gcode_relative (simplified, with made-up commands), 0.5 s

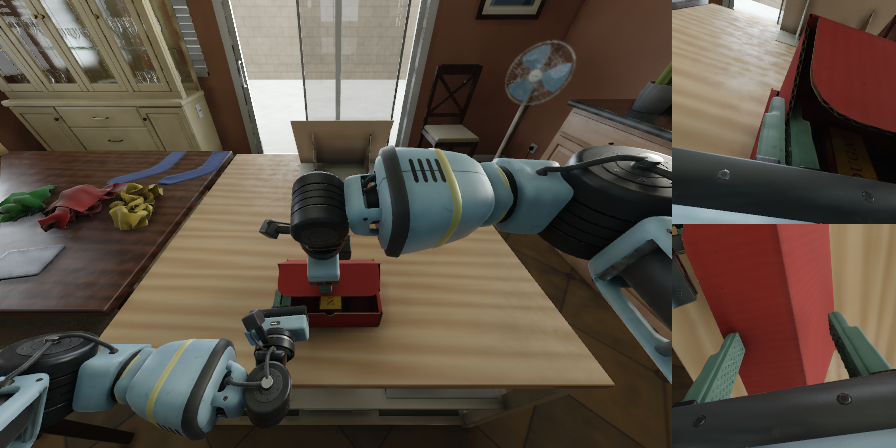R 483 21 190, 31 0 -95, 95 3 31, 75. L 491 118 111, 99 7 -11, 7 -100 5, 2. Base. Head 0 42. Camera 204 0 559, 74 0 -67, 0 -100 0

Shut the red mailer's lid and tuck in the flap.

T1 G91 G1 X-1.3 Y0.0 Z4.2 A0.0 B0.0 C0.0 S75.3
T2 G91 G1 X-6.2 Y-0.5 Z0.9 A0.1 B-0.1 C-0.1 S16.0
